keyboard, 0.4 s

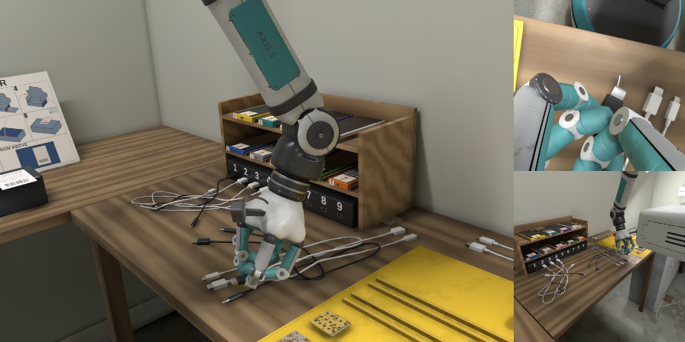R -42 425 668, -42 89 -17, 2 20 98, 13, tips 0 -11 132, -21 7 90, 10 17 131, 13 1 116, 10 -10 115. Base. Camera 459, -2 34 94, 100 7 0

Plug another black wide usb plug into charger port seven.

> a1 r8 w12 e9 x13 middle 1 2 1
